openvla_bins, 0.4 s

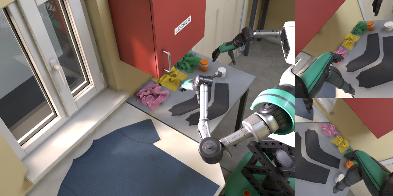R 441 -212 1785, 10 67 74, -93 -19 30, 96, tips 15 -12 123, 21 106 124, 4 106 125, -13 107 122, -28 104 102. L 239 -16 1631, 10 67 74, 49 61 -62, 96, tips 15 12 123, 21 -106 124, 4 -106 125, -13 -107 122, -28 -104 102. Base. Camera 2169, -9 -67 -73

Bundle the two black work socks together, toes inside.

128 133 132 128 127 127 255 128 132 129 128 125 129 128 126 128 128 124 128 128 126 129 130 132 132 128 129 129 255 128 124 129 128 131 129 128 130 128 128 132 128 128 130 129 128 128 128
